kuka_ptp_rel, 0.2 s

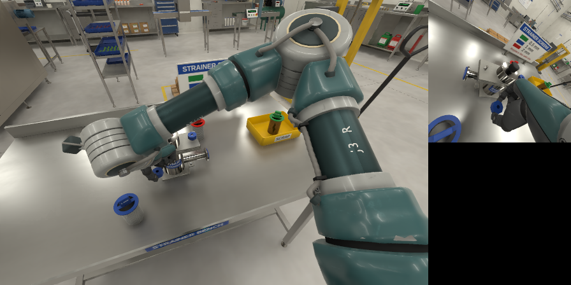R joints 116 17 -108 118 -103 91 -54, 463 26 133, 1 0 -100, 89 -45 0, 12, tips 15 28 124, 16 66 125, 7 44 65, -9 40 58, -21 40 53. Torso joints 668. Base. Camera 133 -28 515, 70 -23 -68, -31 -95 0

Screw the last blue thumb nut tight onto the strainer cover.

PTP_REL {A1 1.77, A2 -0.06, A3 2.22, A4 -6.21, A5 2.41, A6 0.09, A7 -7.39}
GRIP(0.0)
SET_middle({middle_x 0.0, middle_y 0.5, middle_z -1.6})
